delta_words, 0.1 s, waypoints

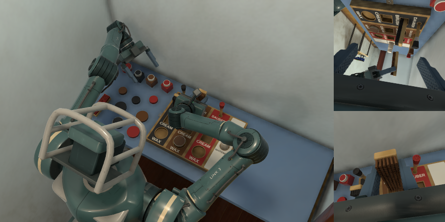R 52 1163 793, 43 52 74, 85 3 -52, 33. L -172 1169 936, 52 63 -58, 72 5 70, 110. Base. Camera 1369, -6 84 53, 100 7 0

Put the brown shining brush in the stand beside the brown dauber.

R left 18 down 61 away 17 tipaway 3 tipright 3 close 12 L away 1 B500500500
